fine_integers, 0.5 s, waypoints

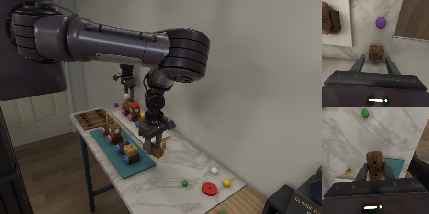R 388 -191 99, 1 0 -100, -98 -21 -1, 42. L 589 410 60, 7 0 -100, -4 100 0, 59. Base. Camera 10 -756 604, 53 73 -43, 82 -57 4
38806,-19079,9924,-24379,19654,-73,4214,58859,40968,5974,-576,30705,0,5912,0,0,0

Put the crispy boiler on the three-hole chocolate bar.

35335,-748,15435,-23413,20847,-50,3986,58868,41082,5914,-575,30702,-4,5912,1,-20,-5
